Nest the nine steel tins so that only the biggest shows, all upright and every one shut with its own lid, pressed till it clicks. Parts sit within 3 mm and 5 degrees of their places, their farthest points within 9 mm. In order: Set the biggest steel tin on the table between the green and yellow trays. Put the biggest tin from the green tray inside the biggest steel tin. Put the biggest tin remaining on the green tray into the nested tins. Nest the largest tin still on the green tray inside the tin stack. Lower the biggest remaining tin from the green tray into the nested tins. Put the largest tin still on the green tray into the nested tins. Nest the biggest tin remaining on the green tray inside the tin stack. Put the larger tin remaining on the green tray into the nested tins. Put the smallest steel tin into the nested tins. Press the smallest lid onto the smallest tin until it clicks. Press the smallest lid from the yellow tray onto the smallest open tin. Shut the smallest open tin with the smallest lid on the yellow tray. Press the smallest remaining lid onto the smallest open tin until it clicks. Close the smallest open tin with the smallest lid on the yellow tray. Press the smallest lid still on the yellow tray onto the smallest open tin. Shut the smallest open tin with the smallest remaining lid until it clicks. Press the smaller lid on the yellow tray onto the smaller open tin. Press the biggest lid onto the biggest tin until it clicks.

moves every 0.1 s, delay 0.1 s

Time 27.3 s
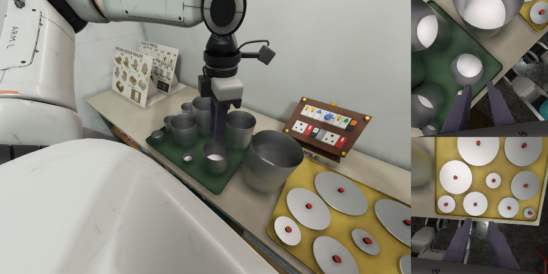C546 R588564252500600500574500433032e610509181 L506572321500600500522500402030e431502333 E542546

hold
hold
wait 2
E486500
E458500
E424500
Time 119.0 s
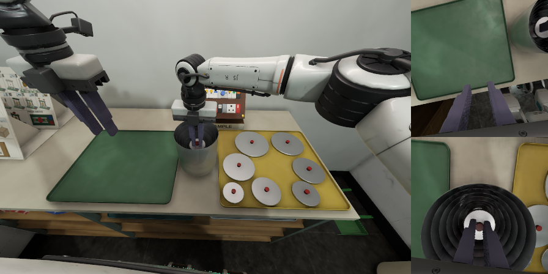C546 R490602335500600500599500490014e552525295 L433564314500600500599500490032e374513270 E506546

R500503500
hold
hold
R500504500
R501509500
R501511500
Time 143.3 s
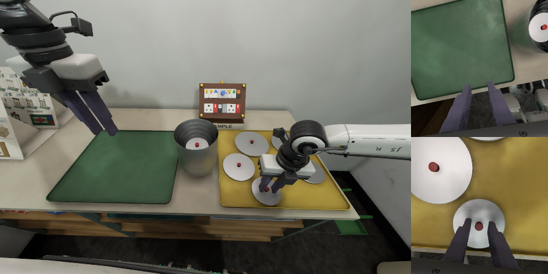C546 R553624301500600500600500490032e615531268 L433564314500600500599500490032e374513270 E506546

R500502500
hold
hold
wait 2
R500492500e500493499
R499481500e500489498
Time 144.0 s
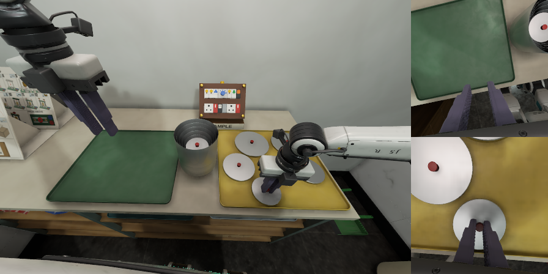C546 R553624301500600500600500490014e615531268 L433564314500600500599500490032e374513270 E506546

R496468502e499485498
R491460505e495481501
R481459510e486480510
R472462515e477481518
R467464518e472482521
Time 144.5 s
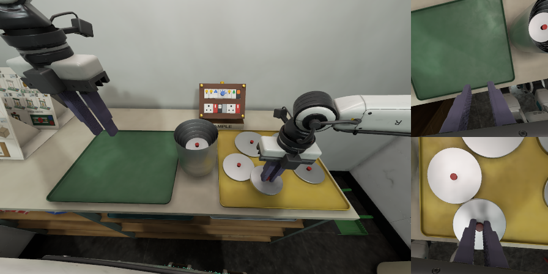C546 R547605304500600500600500490014e613522269 L433564314500600500599500490032e374513270 E506546

R465465519e470483520
R465466519e468483519
R465466519e467484517
R464467520e466485515
R464470520e463487514
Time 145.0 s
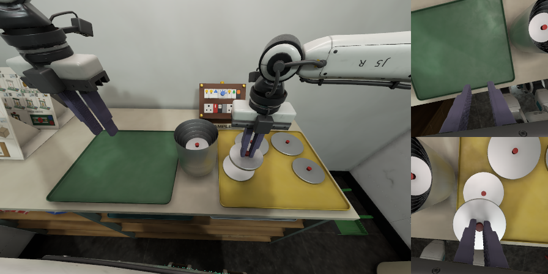C546 R525584316500600500600500490014e592511282 L433564314500600500599500490032e374513270 E506546

R461479522e459492515
R458489523e455498516
R456496524e452502515
R455499525e449505513
R459503523
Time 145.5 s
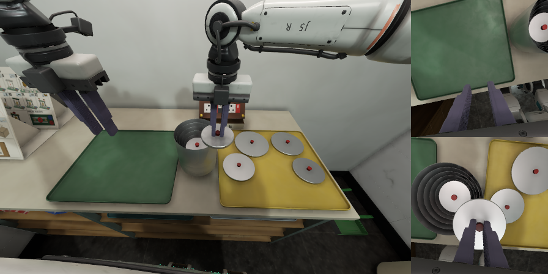C546 R502577329501600499600499491014e566510290 L433564314500600500599500490032e374513270 E506546

R466510519
R476522514
R485532510
R492530506
R497522503
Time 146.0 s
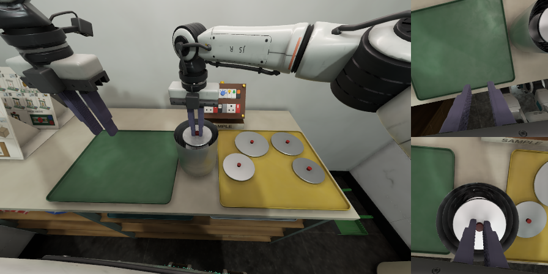C546 R490588335500600500600500491014e552516293 L433564314500600500599500490032e374513270 E506546

R499512501
hold
hold
hold
R500504500
R500508500
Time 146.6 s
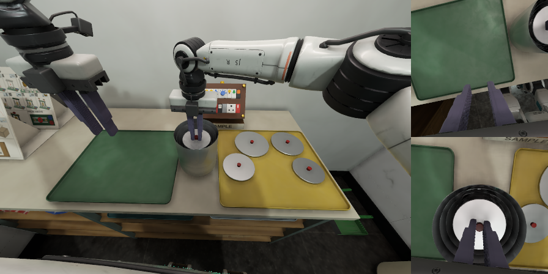C546 R489592336500600500600500490014e552520294 L433564314500600500599500490032e374513270 E506546

R500511500
R500511500
R499510499
R499508499
R500504500
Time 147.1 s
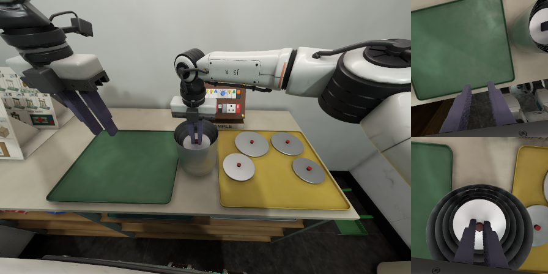C546 R489598336500600500600500490014e552522294 L433564314500600500599500490032e374513270 E506546

hold
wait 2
R501505500
R501511500
R502515500
R502519500
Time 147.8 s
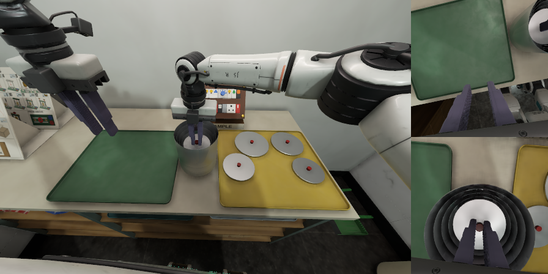C546 R489599336500600501600500490014e552523295 L433564314500600501599500490032e374513271 E506546

R502520499
R502517500
R501510500
R500502500498500499510
R500500500499500499508
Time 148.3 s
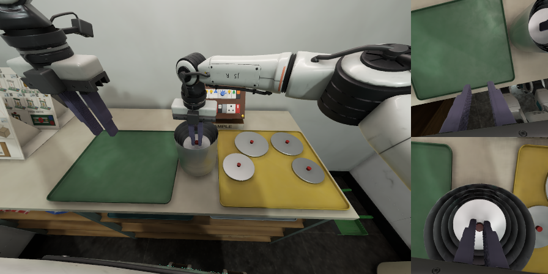C546 R489599336499600501600501490014e552523295 L433564314500600501599500490032e374513271 E506546

hold
hold
hold
hold
hold
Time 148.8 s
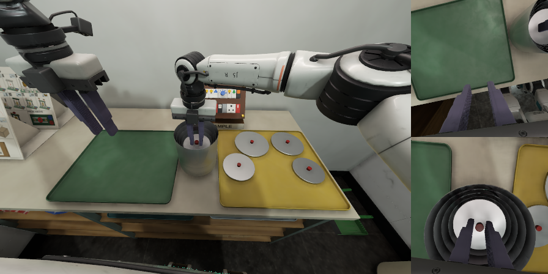C546 R489599336500600500600500490022e552523294 L433564314500600500599500490032e374513270 E506546

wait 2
R502491500
R506480499
R514469498e514480496
R523464497e522477494
R530467497e528479493
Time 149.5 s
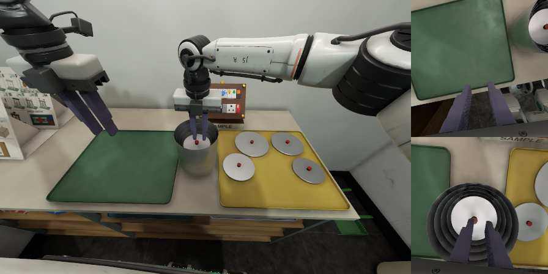C546 R495587335500600501600500490022e558516293 L433564314500600500599500490032e374513270 E506546

R533477496499500500510
R540490495
R546501495
R550509494
R550514494
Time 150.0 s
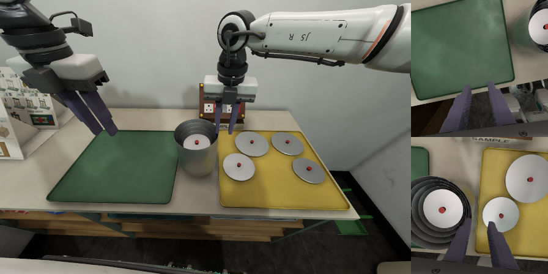C546 R516582332500600500600500490032e574512289 L433564314500600500599500490032e374513270 E506546

R549518494
R548520494e538508484
R548520495e536507482
R549519495
R549519494
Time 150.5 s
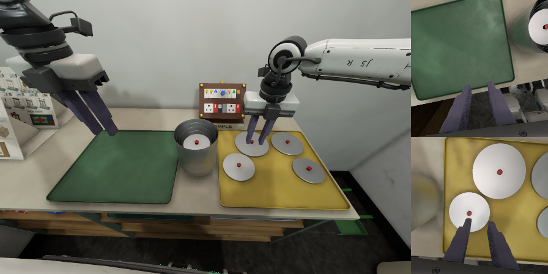C546 R543592329500600500600500490032e597516281 L433564314500600500599500490032e374513270 E506546

R548520494
R548520494
R548519495
R548519495e523509476
R548519494e521509476
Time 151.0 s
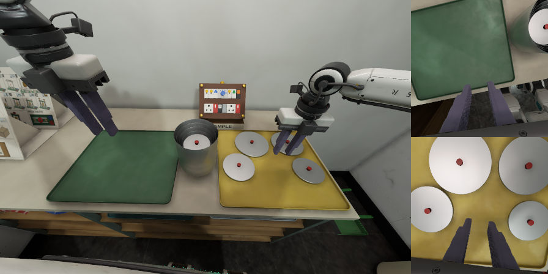C546 R572604325500600500600500490032e616524266 L433564314500600500599500490032e374513270 E506546

R549519495e519511477
R548520495e516511479
R546520494e514509479
R542519495e511507482
R530518497
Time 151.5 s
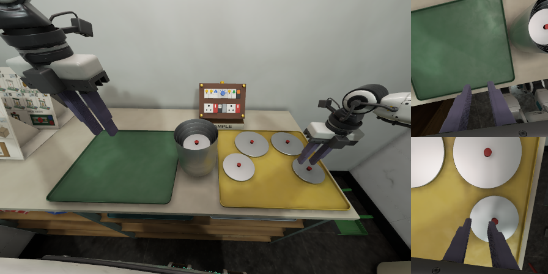C546 R596614323500600500600500490032e624529256 L433564314500600500599500490032e374513270 E506546

R518516498
R508509499
hold
hold
hold
R499506501
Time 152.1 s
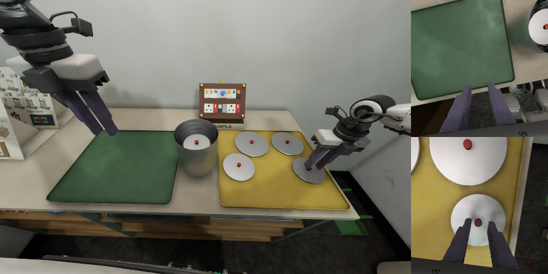C546 R603619322500600500600500490032e626532253 L433564314500600500599500490032e374513270 E506546

R498512501
R499513500
R500510500501500500468
R500507500
R500504500
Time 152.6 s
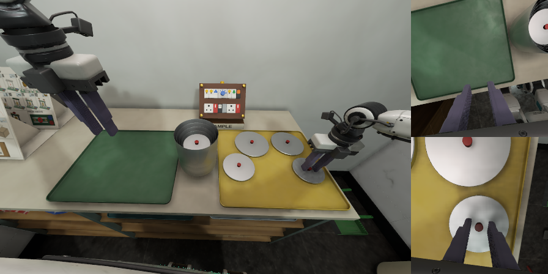C546 R602624322500600500600500490032e625534254 L433564314500600500599500490032e374513270 E506546

hold
hold
hold
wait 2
R500492500
R499481500
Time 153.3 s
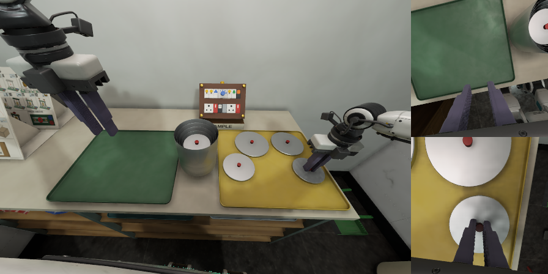C546 R602623322500600500600500490014e625533254 L433564314500600500599500490032e374513270 E506546

R495469501
R490463501
R477466502
R464474504
R456478506e485486522
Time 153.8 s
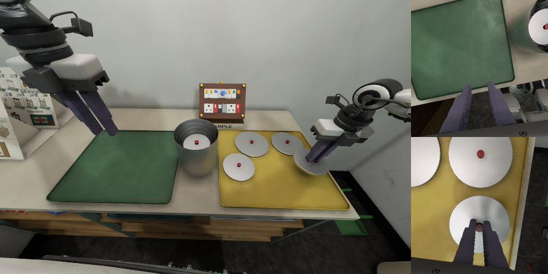C546 R594608323500600501600500490014e625529254 L433564314500600500599500490032e374513270 E506546

R452479506e483485523
R450479506e481485523
R450480506
R451480506
R451480506
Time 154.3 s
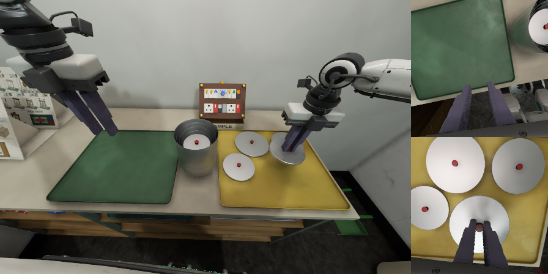C546 R568596326501600500600499490014e615521266 L433564314500600500599500490032e374513270 E506546

R450480506
R450480506
R450479506e466486521
R451480506e464485519
R451481505e463488517
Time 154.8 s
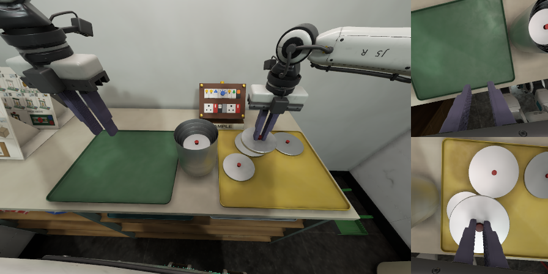C546 R540585330501600500600499490014e599515279 L433564314500600500599500490032e374513270 E506546

R450482506e460491516
R448486506500500501500e458494515
R448491506e455496514
R447493506
R448495507
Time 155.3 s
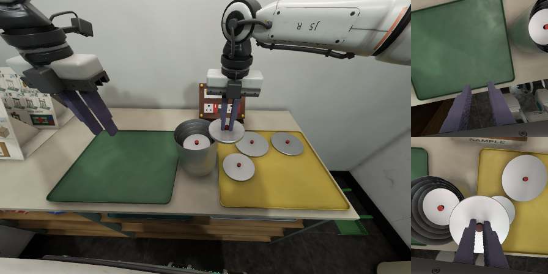C546 R512577333500600500599499490014e575510288 L433564314500600500599500490032e374513270 E506546

R454499506
R462504505
R473515504
R483526502
R492528501
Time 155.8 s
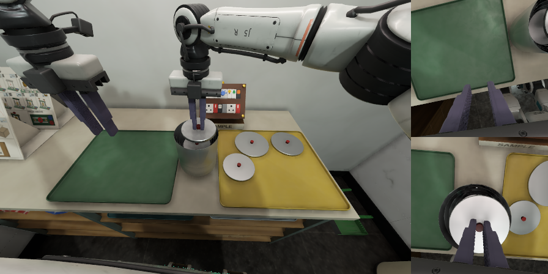C546 R491583336500600500600500490014e552515292 L433564314500600500599500490032e374513270 E506546

R496522501
R499512501
R500504500
hold
hold
R500504500
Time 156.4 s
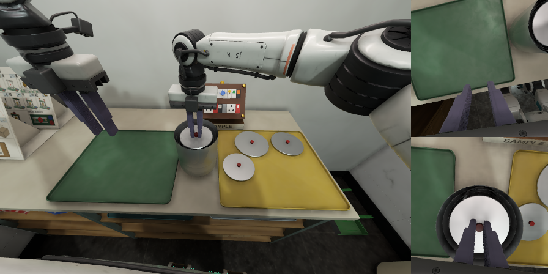C546 R489589336500600500600500490014e551518293 L433564314500600500599500490032e374513270 E506546

R500508500
R500511500
R500511500
R500510500
R500507501
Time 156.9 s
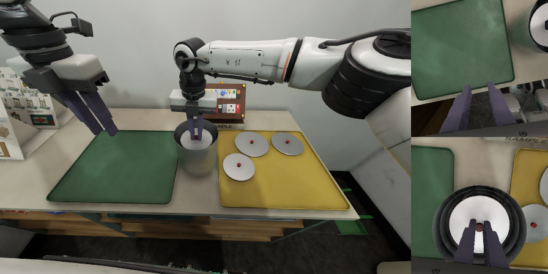C546 R489593336500600500600500490014e552520294 L433564314500600500599500490032e374513270 E506546

R500504501
R500501500
hold
hold
R501505500
R501511500
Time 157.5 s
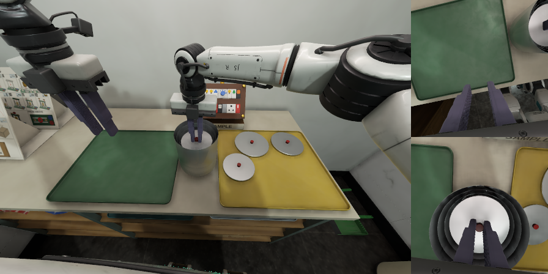C546 R489595336500600500600500490014e552521294 L433564314500600500599500490032e374513270 E506546

R502515500
R502519500
R502519499
R502518499
R501510500e497501500
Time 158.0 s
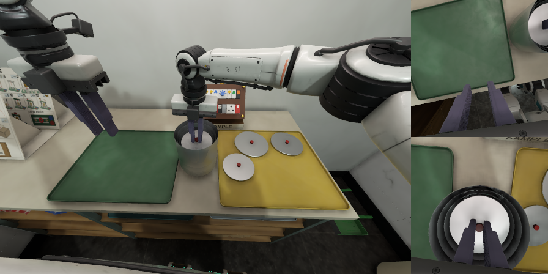C546 R489596337499600501599501490014e552522295 L433564314500600501599500490032e374513271 E506546

R500502500499500499510
R500501500499500499508
hold
R500500500
hold
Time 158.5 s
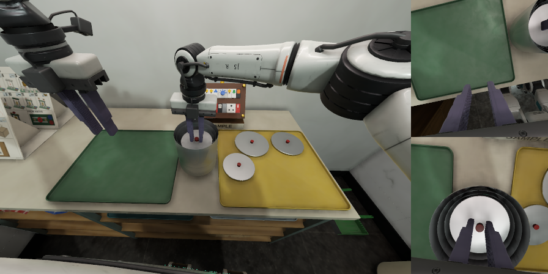C546 R489595336500600500600500490023e551520294 L433563314500600500599500490032e374513270 E506546

hold
hold
hold
R502492499
R506483498
R515474497
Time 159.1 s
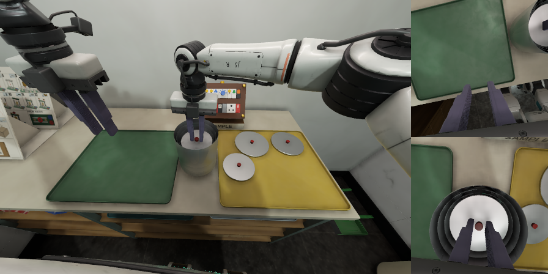C546 R490593336500600500600500490022e552520294 L433563314500600500599500490032e374513270 E506546

R525470495500500500510
R534473493
R539481491
R541491490
R539500491
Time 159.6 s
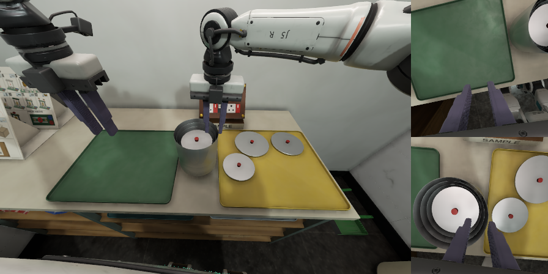C546 R509580332500600501600500490032e572511290 L433563314500600500599500490032e374513270 E506546

R532512493e529501493
R525523495e522506496
R520534495e519513498
R519542496e517518499
R520545496e515520500
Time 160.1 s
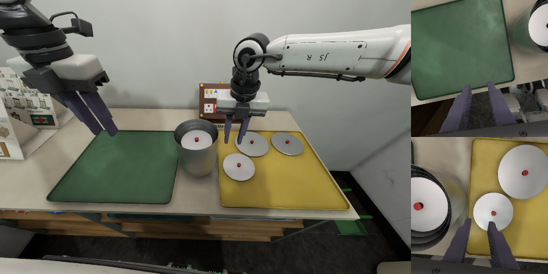C546 R523594328500600500600500490032e585516287 L433564314500600500599500490032e374513270 E506546

R519545496e515520499
R517543496e513519499
R515540496
R511531497
R506520499
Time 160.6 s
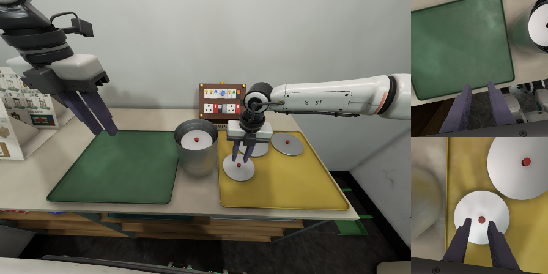C546 R531616326500600500600500490032e591525287 L433564314500600500599500490032e374513270 E506546

R502509500
R501503500
hold
hold
R499506500
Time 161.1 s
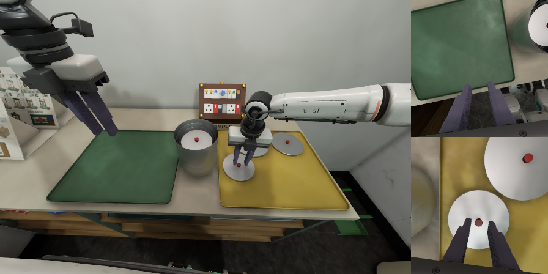C546 R532619326500600500599500490032e592528287 L433564314500600500599500490032e374513270 E506546

R499512501
R500512501
R501509500500500500468
R500506500
R500504500
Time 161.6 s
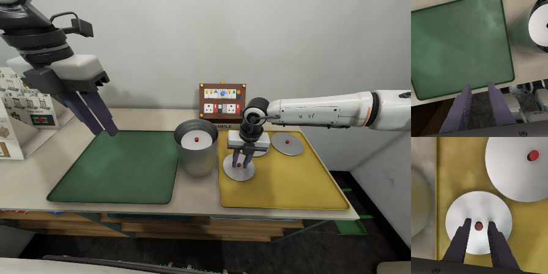C546 R532624326500600500599500490032e591531288 L433564314500600500599500490032e374513270 E506546

hold
hold
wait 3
R500493500
R500482500
R498467501
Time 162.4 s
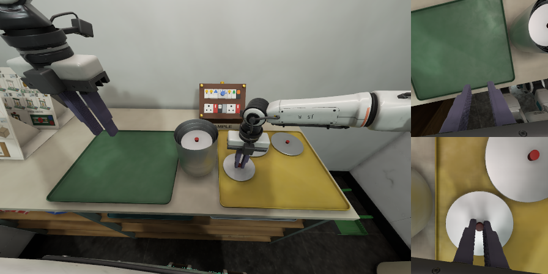C546 R532622326500600500599500490014e592529287 L433564314500600500599500490032e374513270 E506546

R497457500
R495452500e499474495
R493451501e495474496
R493450502e493477497
R493451502e493478496
